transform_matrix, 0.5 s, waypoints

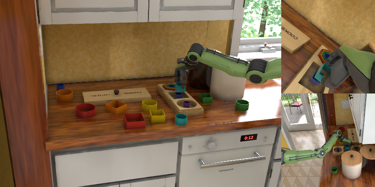R 539 -649 92, 0 0 -100, 15 -99 0, 38, tips 15 19 124, 24 72 125, 7 71 126, -10 42 56. Base. Camera 1000 881 710, -15 -91 -39, -99 16 2
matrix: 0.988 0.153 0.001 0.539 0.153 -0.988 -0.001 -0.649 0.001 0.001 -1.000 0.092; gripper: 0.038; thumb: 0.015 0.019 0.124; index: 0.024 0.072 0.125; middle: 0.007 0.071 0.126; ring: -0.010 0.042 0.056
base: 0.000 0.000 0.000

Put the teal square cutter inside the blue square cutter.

matrix: 0.988 0.154 0.000 0.541 0.154 -0.988 0.000 -0.649 0.000 0.000 -1.000 0.090; gripper: 0.023; thumb: 0.016 0.032 0.122; index: 0.023 0.066 0.124; middle: 0.006 0.063 0.124; ring: -0.010 0.043 0.056
base: 0.000 0.000 -0.003
